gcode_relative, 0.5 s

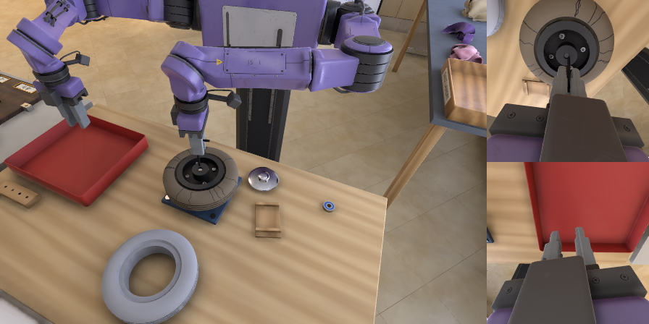R 431 -420 172, 0 0 -100, 0 -100 0, 25. L 454 -78 172, -1 0 -100, -99 -14 1, 8. Base. Camera 898 123 637, -67 -13 -73, -22 98 2

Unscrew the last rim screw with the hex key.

T2 G91 G1 X23.8 Y9.4 Z-0.4 A0.4 B0.1 C-63.9 S0.0
